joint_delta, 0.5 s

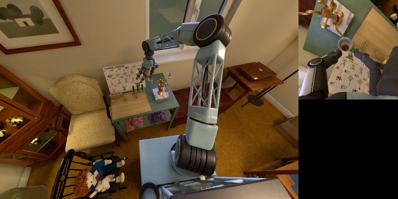R joints 22 50 47 89 -39 61 -93, 788 96 1056, -3 1 -100, -61 80 3, 37, tips 0 -31 176, 30 125 157, 0 29 178, -30 123 159. Torso joints 600. Base. Head -7 54. Camera 11 193 1742, 58 -7 -81, -13 -99 0

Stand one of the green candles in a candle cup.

R401580494439452490440499t500500500i500500500m500500500r500502498 B500500500
